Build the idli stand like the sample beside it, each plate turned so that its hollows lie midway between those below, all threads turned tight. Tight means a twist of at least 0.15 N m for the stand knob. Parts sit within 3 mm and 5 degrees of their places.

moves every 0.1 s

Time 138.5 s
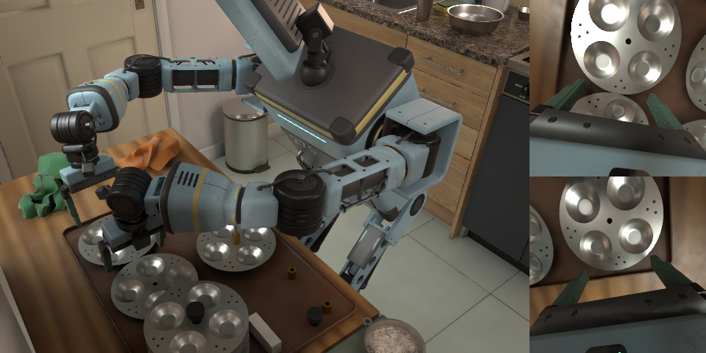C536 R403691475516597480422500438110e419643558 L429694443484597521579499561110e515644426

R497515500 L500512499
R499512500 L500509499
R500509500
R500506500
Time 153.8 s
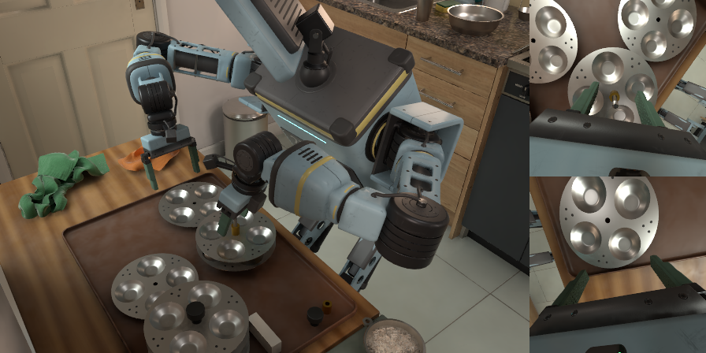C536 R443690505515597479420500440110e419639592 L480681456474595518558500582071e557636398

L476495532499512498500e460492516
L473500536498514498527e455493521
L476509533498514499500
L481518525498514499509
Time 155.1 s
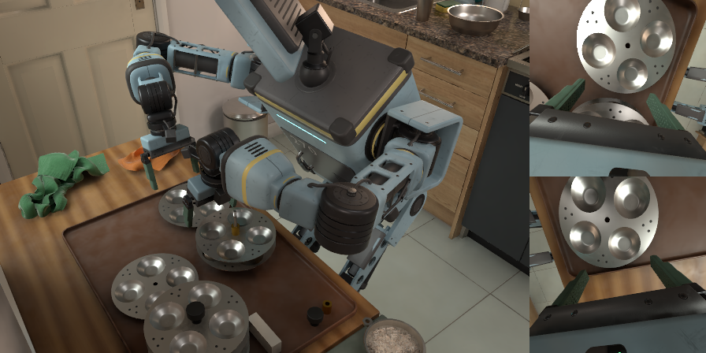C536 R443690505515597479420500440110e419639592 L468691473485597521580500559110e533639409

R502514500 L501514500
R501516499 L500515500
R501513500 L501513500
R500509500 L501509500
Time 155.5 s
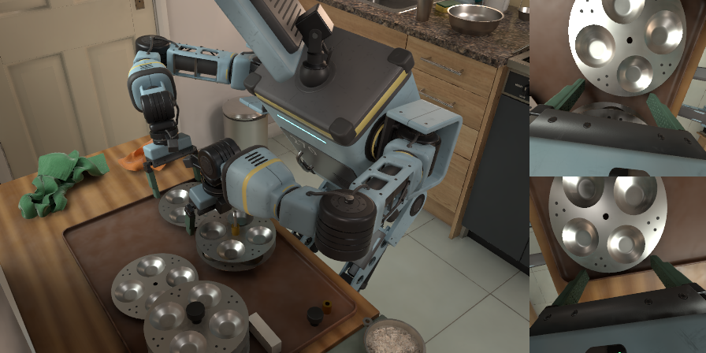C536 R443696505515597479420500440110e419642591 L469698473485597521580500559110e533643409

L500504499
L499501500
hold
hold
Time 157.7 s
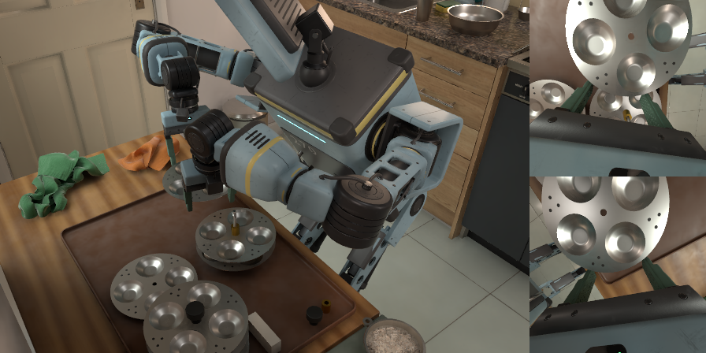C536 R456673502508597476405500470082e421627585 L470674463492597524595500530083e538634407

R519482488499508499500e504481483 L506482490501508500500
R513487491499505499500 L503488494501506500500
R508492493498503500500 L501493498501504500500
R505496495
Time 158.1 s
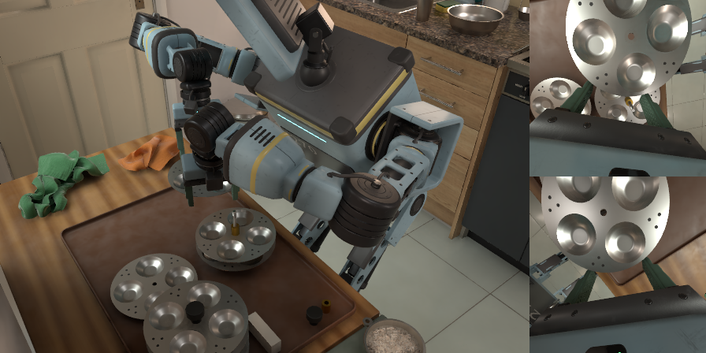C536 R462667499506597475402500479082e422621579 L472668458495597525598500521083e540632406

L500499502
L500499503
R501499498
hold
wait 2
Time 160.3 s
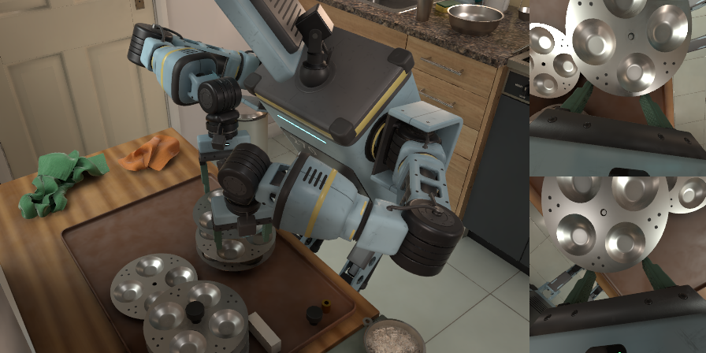C536 R478673472506597475402500479083e429618547 L488674432495597525598500521083e563638396

R501506497 L499506503
R501504497 L499505503
hold
R501500498
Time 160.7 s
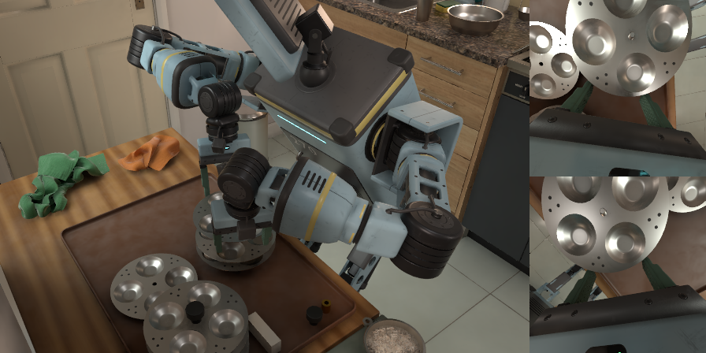C536 R478675472506597475402500479083e428619546 L488676432495597525598500521083e563639396

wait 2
L500500503
hold
L500501503
R501503498 L500504503
R501507498 L499508503
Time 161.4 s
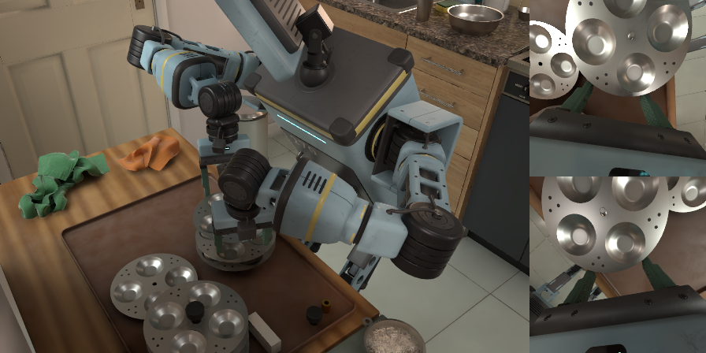C536 R478676472506597475402500479083e428619546 L488677432495597525598500521083e563639396

R501513497 L499514503
R501516497 L500517503
R501513498 L500514503
R501507498 L499508503
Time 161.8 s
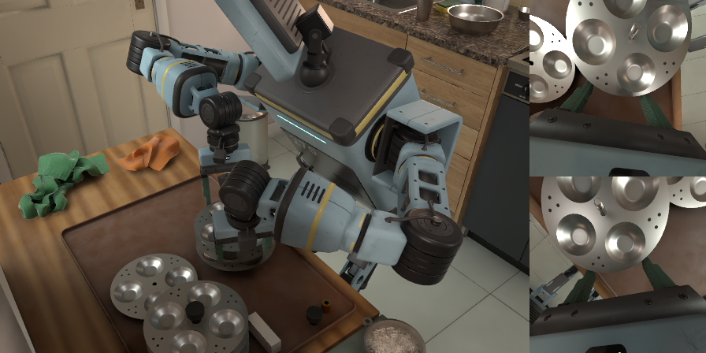C536 R478682472506597475402500479083e427622545 L488683432495597525598500521083e564642396

Re501498499 L499504503
hold
hold
hold
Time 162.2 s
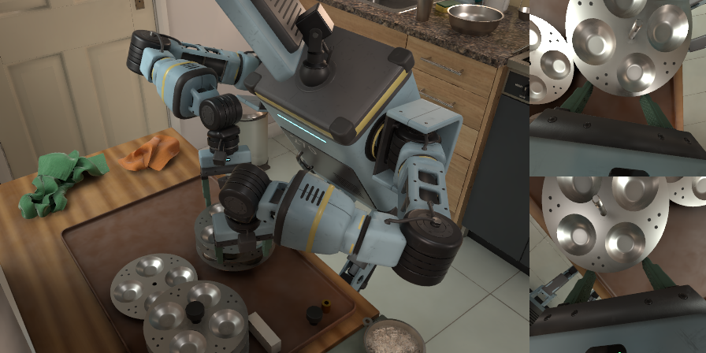C536 R478683472506597475402500480083e427622545 L488684432495597525598500521083e564643396

R500499500 L500500501
R499498502 L501498498
R499492507500499500503 L502492494
R496485508 L503487490500499500496
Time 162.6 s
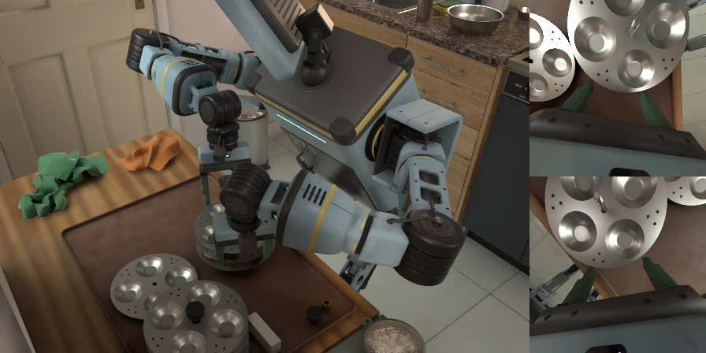C536 R478680474506597475402500479085e427621547 L488681430495597526598500521082e564642395

R489481494499499499500 L507490490500493500500
R482482477498498499503 L512496491500488501491
R477486465499497500500 L514500492500484501500
R474491459499497500500e506504481 L515503493501482501487
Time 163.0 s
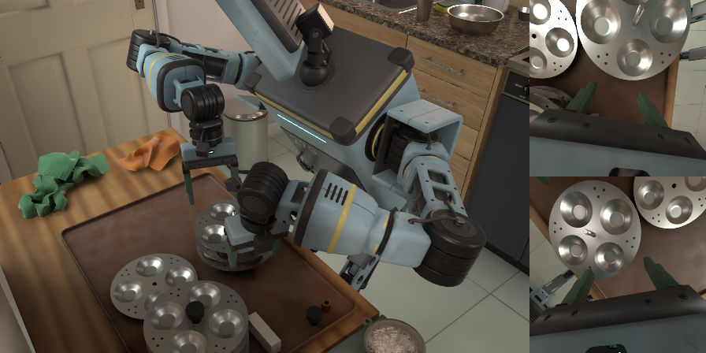C536 R471674465507596473403501476088e427621546 L493680427490596524593501537073e572642394

R472496457498497500500e507505479 L515504493501482501500
R472499457498497500506 L516505493500482500495
R472502457498497500500 L516504493500482500500
R473504458498497500500 L515504493501482501496
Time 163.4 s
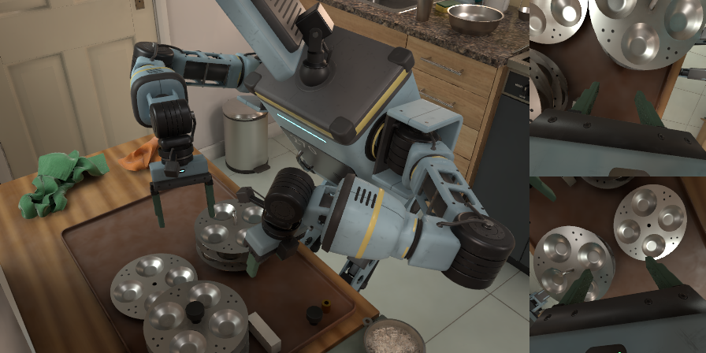C536 R456673444510595471404501471094e431625535 L500682423481596521577501564059e583643394

R475509460498497500500 L516504493501482501500
R477516463498497500500 L516504493500482500495
R478524466497497500500 L516504493500482500500
R481529470497497500500 L516504493501482501495e525499504
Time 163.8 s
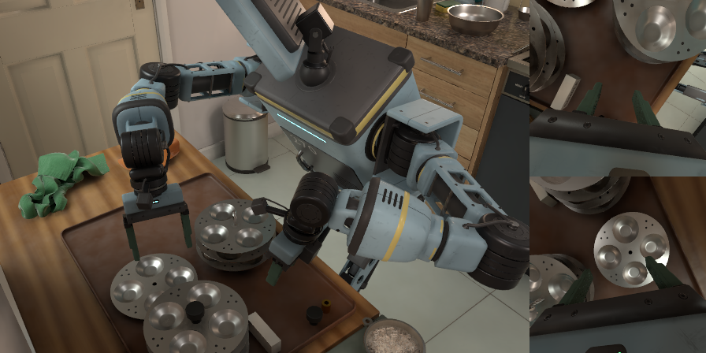C536 R446681429512594469406501466094e436633523 L507684420475596515556501583049e594644395

R486527477498498500500 L516504492500482501500
R491521484499498500500 L516504492500482501495
R495512492 L516504493500482501500
L516504493501482500495
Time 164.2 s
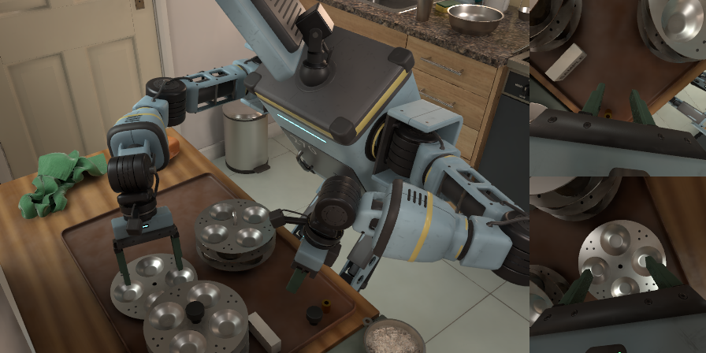C536 R443689423513594469407500464094e441640517 L514685417471595508531501595039e605645397

L516504493501482500500
L517504492500482501496
L517504492500482501500
L516504492500482501493
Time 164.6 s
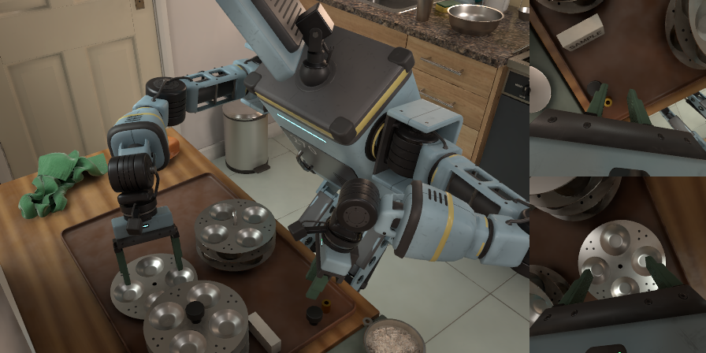C536 R443689423512594468407500464094e440640517 L521687414468595501507501600035e614646401

L516504493500482500500
L516504493501483500500
L513503494501486501500
L509502496500490501500
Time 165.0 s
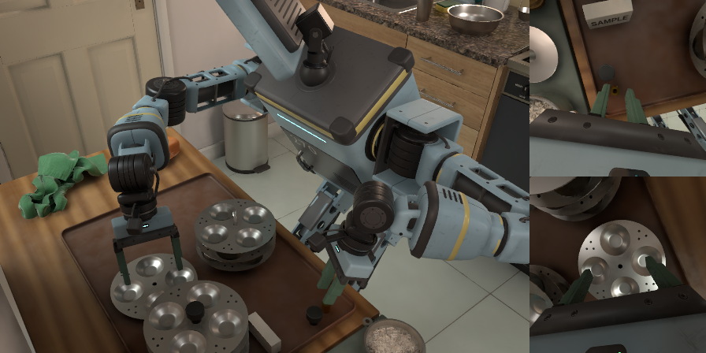C536 R443688423512594468407500464094e440640517 L528689410468594494480500598028e621648404

L505501498
hold
hold
hold
hold
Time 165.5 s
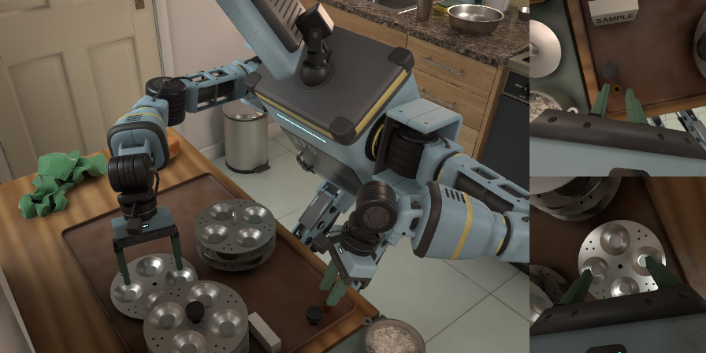C536 R443688423512594468407500464094e440640517 L529689410468594493478500597028e623648405

R499506500500501500500 L499506500
R498511500 L499512499
R498515500 L499516499
R499515500 L499518500500499500500
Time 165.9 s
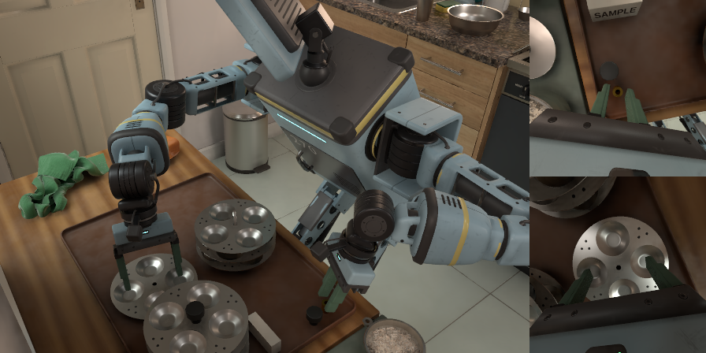C536 R442694423512594468406500465094e440642517 L528694410468594493477500597028e623649405

R499512500 L499515500
R499508500 L500509500
R500504500 L500505500
hold
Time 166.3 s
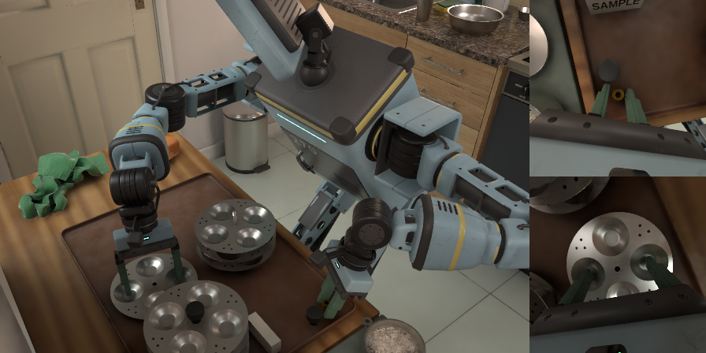C536 R442696423512594468406500465094e440644517 L528698410468594493477500597028e623649405

L500500500
hold
L500499500500500500472
hold
L500500500
hold
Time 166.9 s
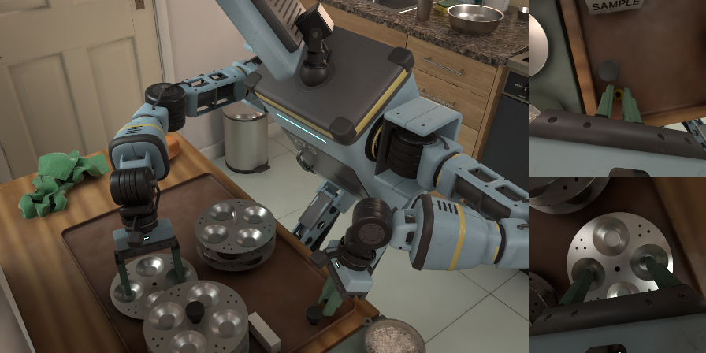C536 R442696423512594468406500465094e440644517 L528698410468594493477500597016e623649405

R500500500500501500500 L500499500
R499500503500503500500 L500493500
R496500507500506500500 L500484500
R494500511500509500500 L498475503500501500500
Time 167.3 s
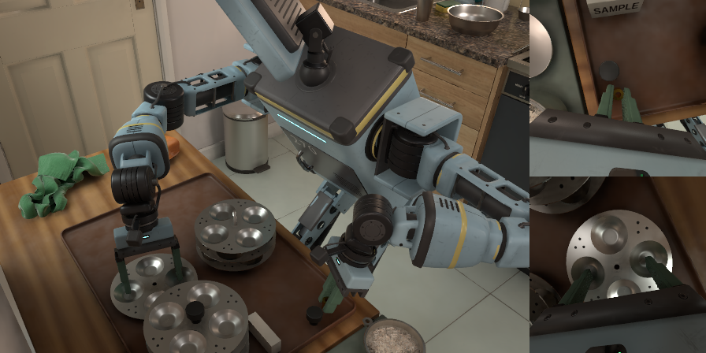C536 R441696424511594468405500469094e438644519 L528694410468594493477500597016e623649405

R492500514500512500500 L493470507500502499500
R491501515500514500500 L481472516500506500500
R490501515500514500500 L470476526500509500500
R490501515500513500500e490490516 L464478532500511500500e453482483
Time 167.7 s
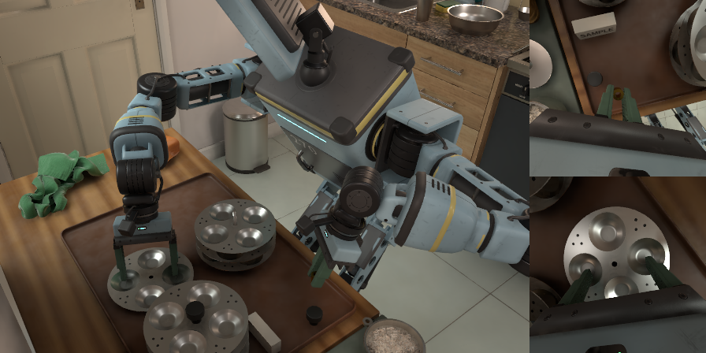C536 R438696431504594466401500489094e433641526 L521682417468595495485500599016e612646400

R491501516500513500500 L463479534500512500500e451479486
R491499516500514500500 L463479534500512500500e448480490
R492500515500513500500 L463480534501511500500
R493500511500510500500 L463481534501511500500
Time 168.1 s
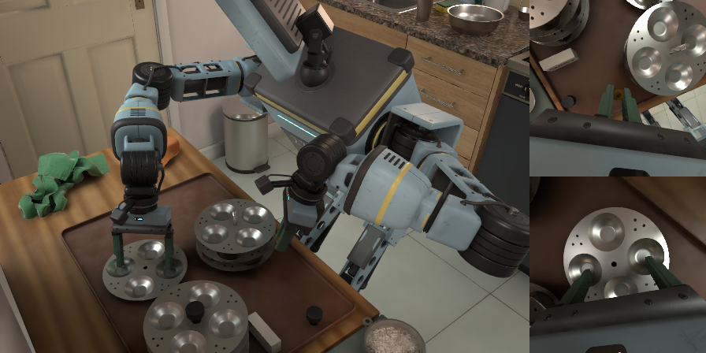C536 R434696437498594465400500507094e429637532 L506674430468595500501500600016e588637395

R495500508500507500500 L463483534500512501500
R498495503 L462487534500512501500
R499489500 L463491534500511500500e450487509
R499487501501495500500 L469495528500509500500
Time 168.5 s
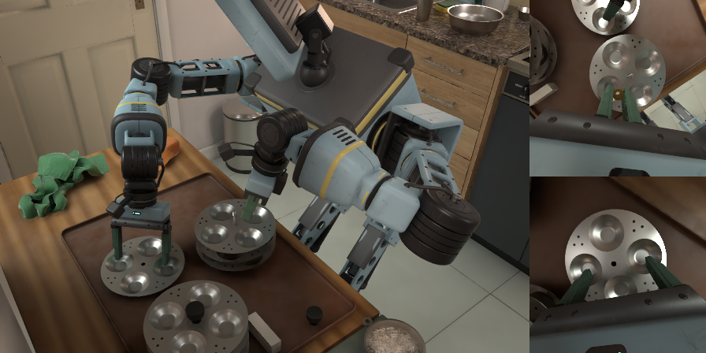C536 R432694439495594466401500516094e428635534 L488667447469595506520500598016e565631397

R497489505502490500507 L478498520500507501500
R494493508502486500500 L489500510
R492497510502483500500
R491499510501482500500
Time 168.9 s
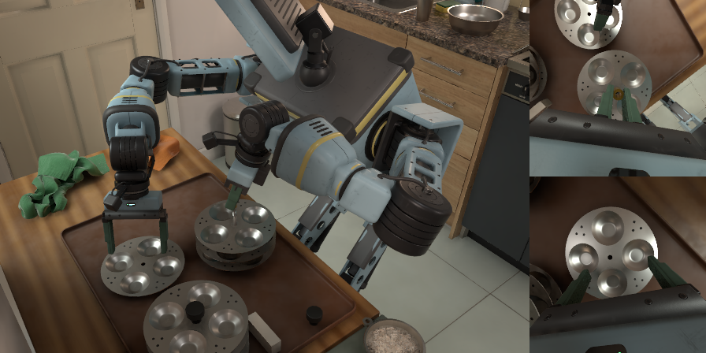C536 R430691442500595468400500499101e427636537 L482667453469595508527500596016e557630399

R491499511501482501505
R491499511502482501500
R491499511502482500500
R491499511502482500500
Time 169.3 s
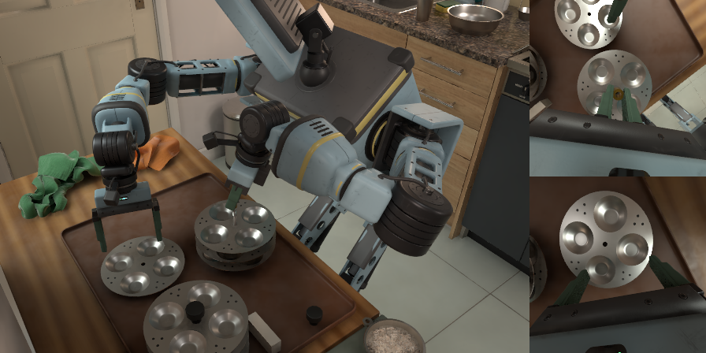C536 R426690448509595471405499468106e425638540 L482667453469595508526500596016e557630399

R491499511502482500504
R491499511502482500500
R491499511502483501500
R493499509502486501500
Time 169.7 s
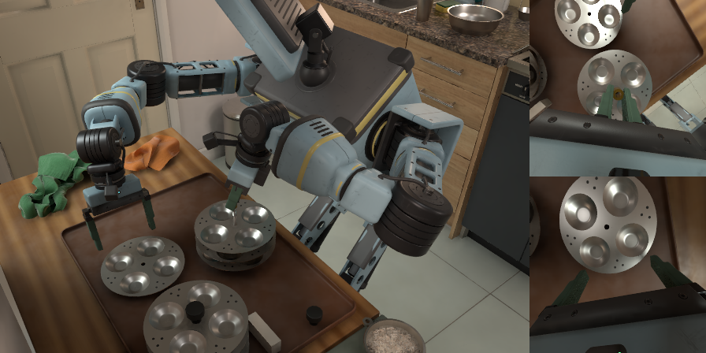C536 R422690453515596477417499444110e424639541 L482667453469595508526500596016e557630399

R495499507501491500500
R497500503500495500500
hold
R500500500
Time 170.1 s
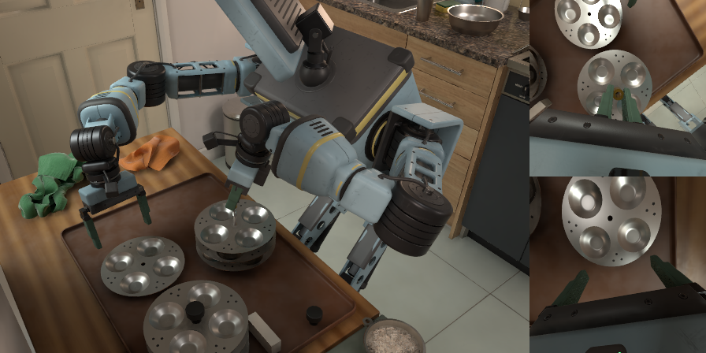C536 R420690454517596480423500436110e424640541 L482667453469595508526500596016e557630399

hold
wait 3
L500502500
L500505499
L500507498
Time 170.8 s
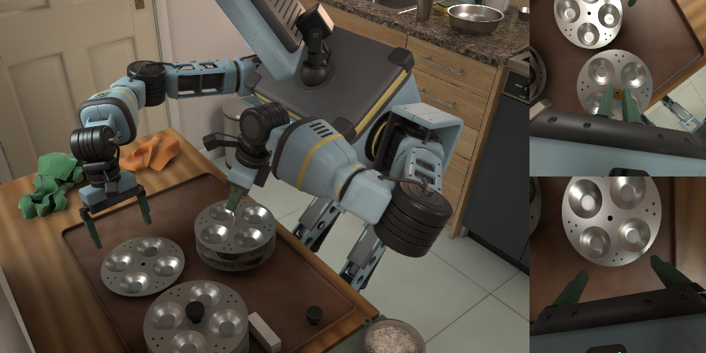C536 R420689454516596480423500436110e424640541 L482668453469595508526500596016e558631399

L501509498
L501511499
L500514500
L500523500
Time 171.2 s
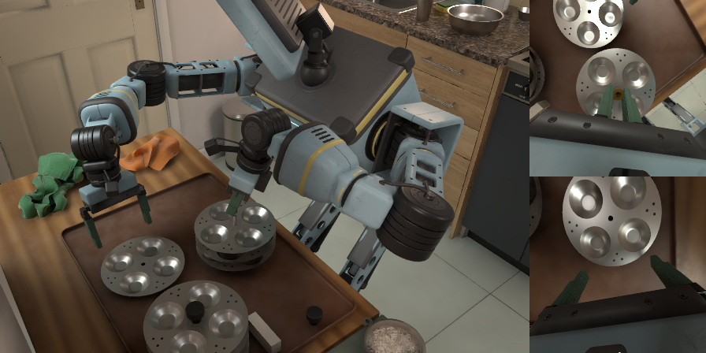C536 R421689455516596479423499436110e424640541 L482671452468594508526501596016e558633398

L500529499
L500517499
L500508500
hold
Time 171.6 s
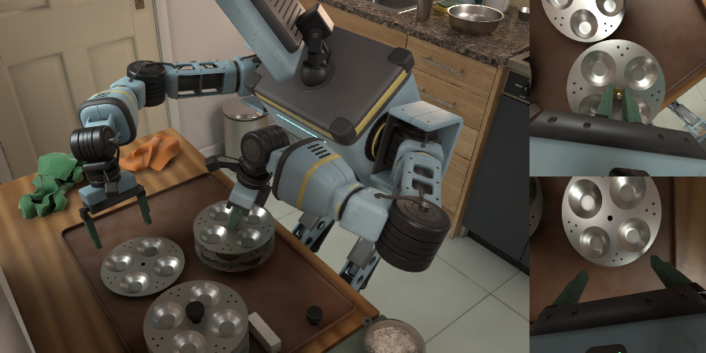C536 R420689454516596480423500436110e424640541 L482679452468595508526500596016e558637398

hold
hold
hold
L500500500500500500516
hold
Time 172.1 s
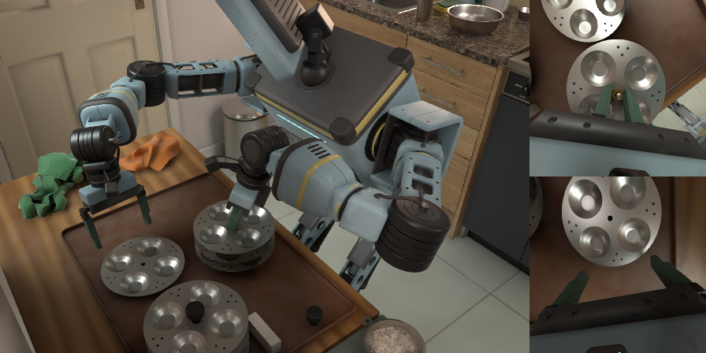C536 R420689454516596480423500436110e424640541 L482680452469595508526500596028e558637398

hold
hold
L500497500500500500509
L500493500
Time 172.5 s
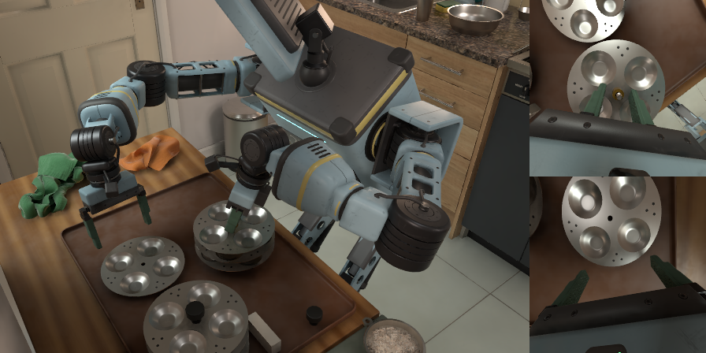C536 R420689454516596480423500436110e424640541 L482679452469595508526500596041e558637398

L500484501500502500515e501488502
L500473501500505500500e499484504
L496469496500507499512
L487474489500509499500
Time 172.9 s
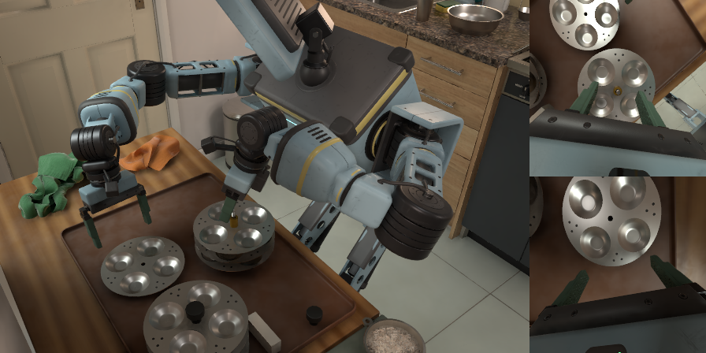C536 R420689454516596479423500436110e424640541 L481667451470595511534500594066e558632399

L477484481499511499509
L469493474499511499500
R500500500 L465500471500510499509
L464503471499509499500
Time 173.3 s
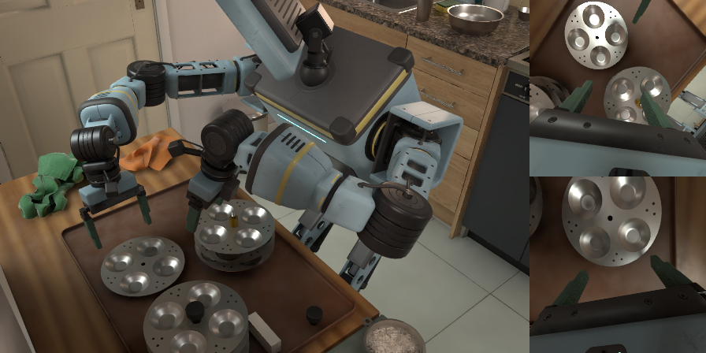C536 R420689454516597480423500436110e424640541 L469665441473595515548500588085e551633401

L467507472499510499508
L470513475499511499500
L475520478499511499507
L479528482499511500500
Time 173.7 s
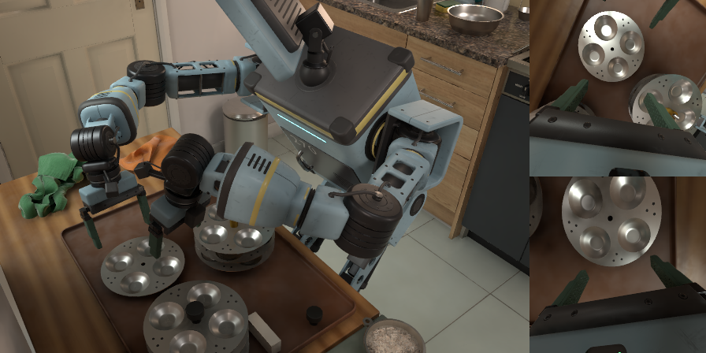C536 R420689454516597480423500436110e424640541 L454671429479596518563500578100e541637405

L482535486499511500510e485513506
L486542488499512499500
L490539491499511499500
L493530494499508500500
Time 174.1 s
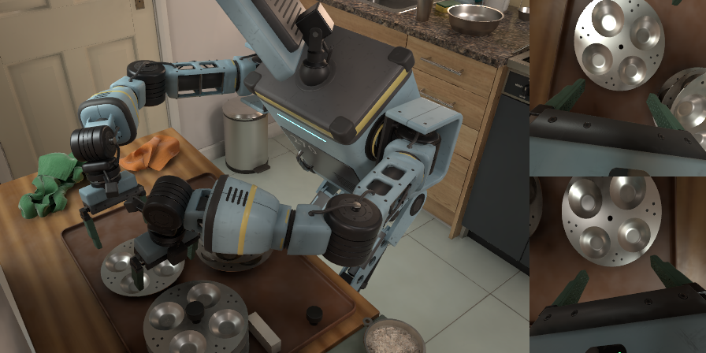C536 R420690454516597480423500436110e424640541 L448688425483596520575499566110e535644407

L495516496499505500500
L498506499
L500501500
hold
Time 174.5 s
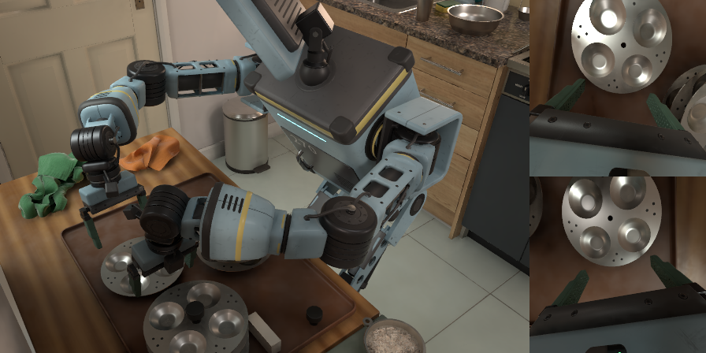C536 R420689454516596480423500436110e424640541 L448691424484597520577500564110e533646408

hold
hold
R500505497 L499504497
R500510495 L498508494
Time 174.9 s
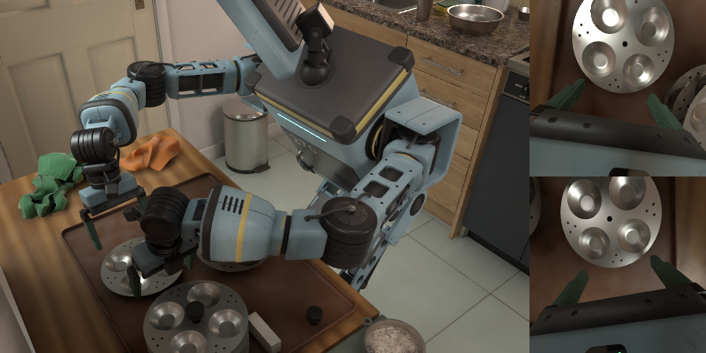C536 R420691454516596480423500436110e425640541 L447692423484597520577500564110e534647408

R500514496 L498514495
R499516499 L499516498
R500514500 L500513500
R500508500 L500508500
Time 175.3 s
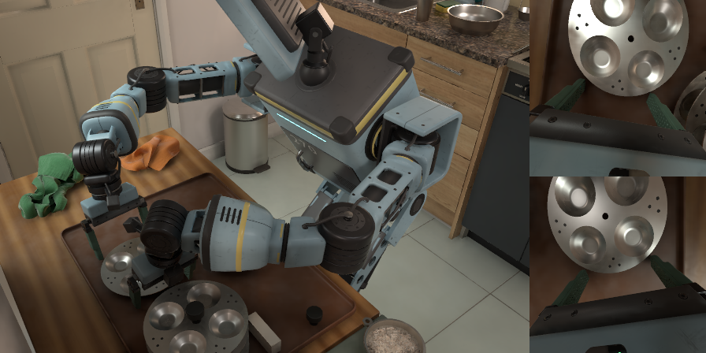C536 R420697453516597480423500436110e425643540 L447698422484597520577500564110e533650408

R500504500 L500505500
hold
R500500500
hold
R500500500500500500472 L501501500500500500472
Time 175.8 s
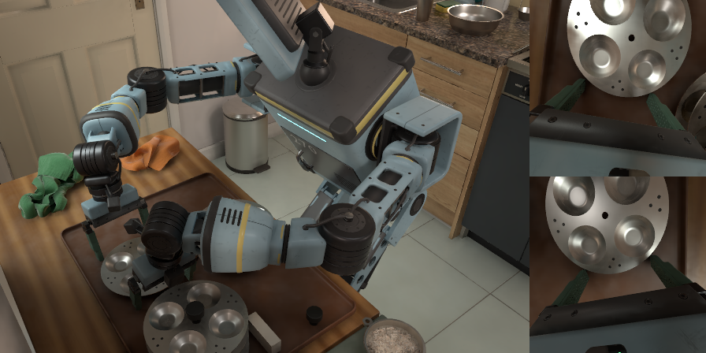C536 R420697453516597480423500436110e425644540 L447698422483597520577500564110e533650408

hold
L500501500
hold
hold
hold
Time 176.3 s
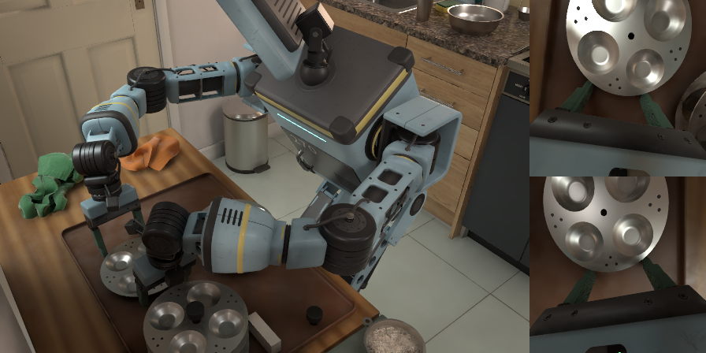C536 R419698453516597480422500437083e424644540 L447698422483597519577500564083e534650408

R503499498 L499500502
R503495498 L499496502
R503489498 L499490502
R503478498 L498478502
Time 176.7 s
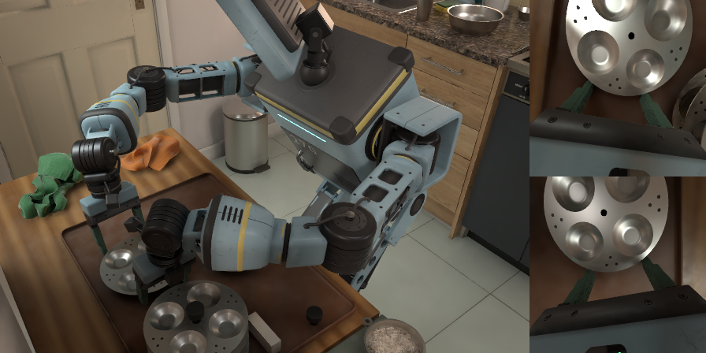C536 R420695453516597480423500437083e425643540 L448696422484597519577500564083e534649408

R503469499500500499500 L498469502
R505465499 L500464502
R508465500 L503464503501501500500
R514468502499500500500e502479504 L509467505
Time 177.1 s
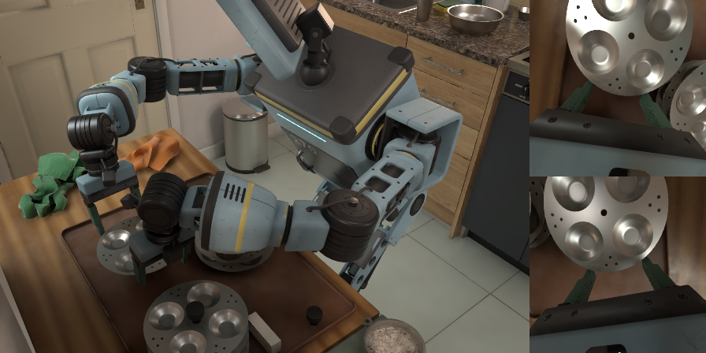C536 R421682454516597480422500437083e426636540 L448683422484597520578500563082e533642409

R521472504e501480506 L516472507
R529476505500500499500 L523476508500501501500
R532479506 L527478509
R530483506499500499500 L525483509
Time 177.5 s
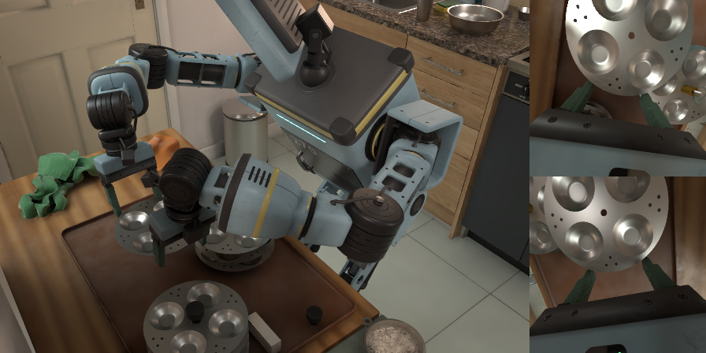C536 R431671456516597480421500438083e426629543 L458673424484597519578500562082e542638404

R526486504 L521485508
R519490502 L514490506
R512494501 L508493505e506494498
R507497500
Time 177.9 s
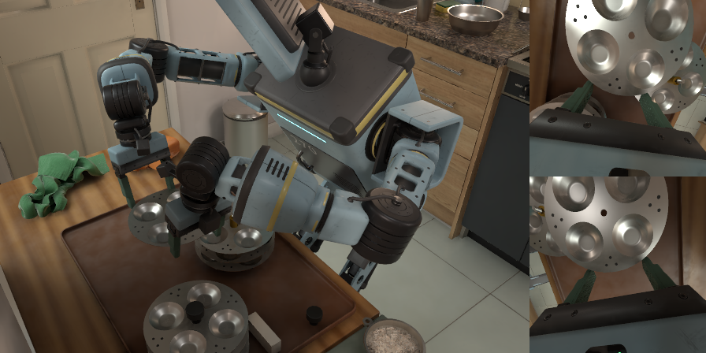C536 R439667458516597479421500439083e426626545 L466668426485597519578500562082e547636402

hold
hold
L498499502501500501500
hold
hold
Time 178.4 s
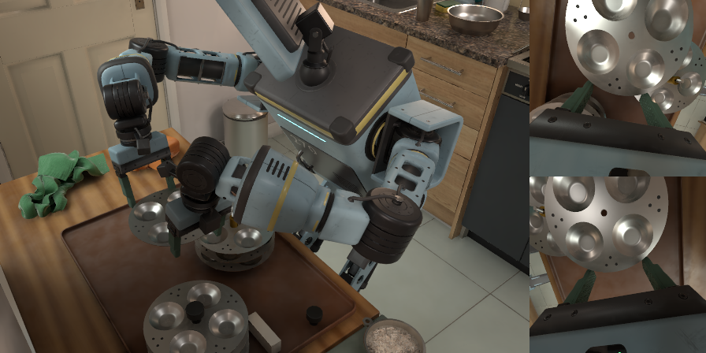C536 R439667458516597480421500439083e426626545 L466668426485597520579500562082e548636401

hold
R509500500 L506498505
R517500503 L514498508
R526500505499498499500 L523498511500499500500
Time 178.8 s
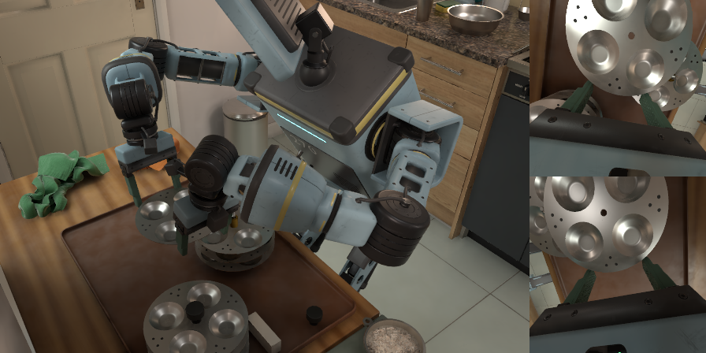C536 R443667460516597480421500438083e426626546 L470668427485597520578500562082e551636400

R532500507499497499500 L529499513500498500500
R535500508 L532499514500498500500
R536500508498497499500 L533499514
R535500508 L533499514500498501500
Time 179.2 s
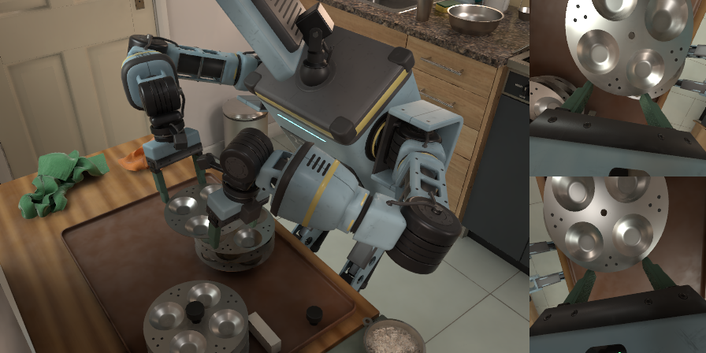C536 R457667464517596479423499436083e425625548 L485668432485597518576500565082e562637397

R534501508499497499500 L531499514e527499495
R528502506 L525501511501499500500e522497497
R521504504 L517503509e514501498
R514505502e501498499 L510505506e508503499
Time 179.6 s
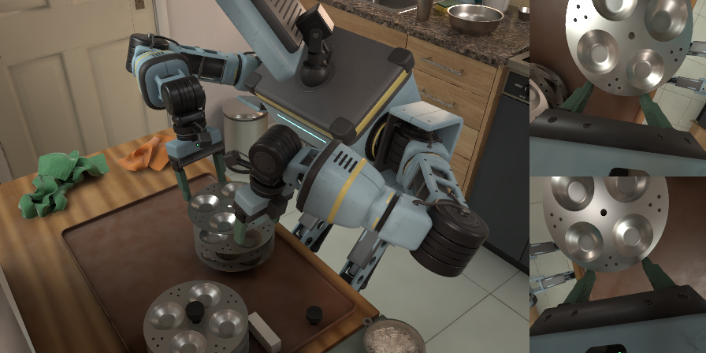C536 R467669467517596479424500435083e426624547 L496670436485597518575500566082e571637395

R510506500 L505506505
R506506499499499499500 L502506503
R504507498 L499506503
R503507498 L498507503
